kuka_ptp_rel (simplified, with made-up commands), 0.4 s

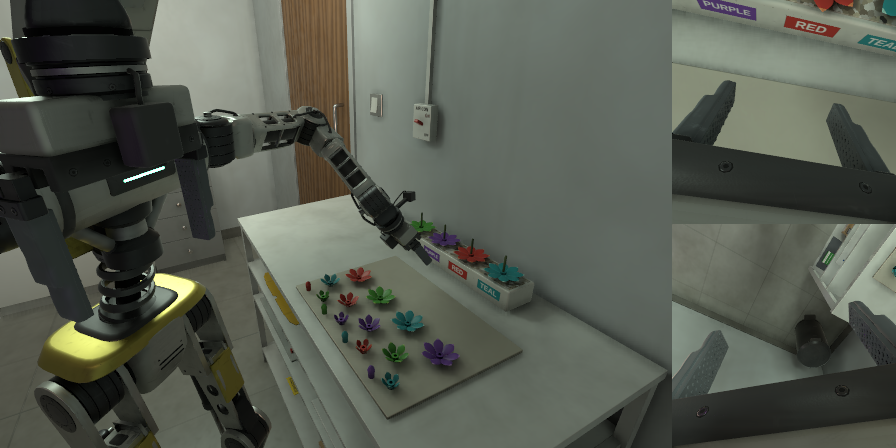R joints 145 48 -114 110 -51 97 -124, 349 -203 450, 0 0 -100, 0 100 0, 110. L joints 86 77 -118 107 -144 59 102, 436 480 109, 42 43 -80, 72 -69 1, 83. Torso joints 468. Base. Camera 583 -373 583, -37 83 -41, 92 38 -5

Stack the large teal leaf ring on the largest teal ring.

R: PTP_REL {A1 0.00, A2 -0.01, A3 0.00, A4 -0.05, A5 0.01, A6 0.02, A7 -0.03}
L: PTP_REL {A1 -5.94, A2 -10.83, A3 1.56, A4 4.60, A5 -7.34, A6 5.87, A7 8.09}
